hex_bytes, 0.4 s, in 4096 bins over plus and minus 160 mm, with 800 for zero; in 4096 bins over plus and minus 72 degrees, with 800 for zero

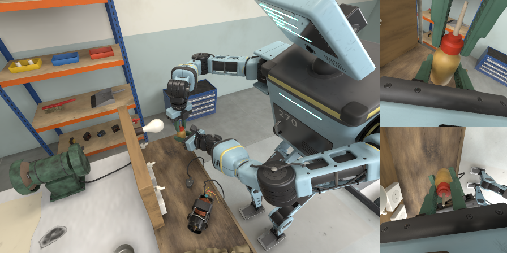R -61 577 656, -1 100 1, 75 0 66, 26. L -68 635 662, -74 30 61, 64 0 77, 40. Camera 780, -2 66 75, 100 3 0

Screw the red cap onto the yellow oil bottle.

8048018027FC7FBCDAFFF800800800800800800FE6
